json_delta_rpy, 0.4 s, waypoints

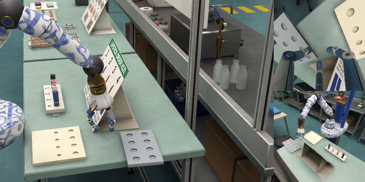R 533 -113 91, 16 3 -99, -46 89 -5, 47, tips 0 -31 147, 28 16 147, -27 16 147. Base. Camera 324 -1473 883, 21 88 -43, 97 -23 0

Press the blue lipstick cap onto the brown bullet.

{"arm": {"position": {"x": 71.7, "y": -101.6, "z": -25.0}, "rotation": {"roll": -0.2, "pitch": -1.7, "yaw": -1.4}, "thumb": {"thumb_x": 0.0, "thumb_y": 0.6, "thumb_z": 0.0}, "index": {"index_x": -0.2, "index_y": 0.2, "index_z": 0.3}, "middle": {"middle_x": -0.3, "middle_y": 0.3, "middle_z": 0.1}}}
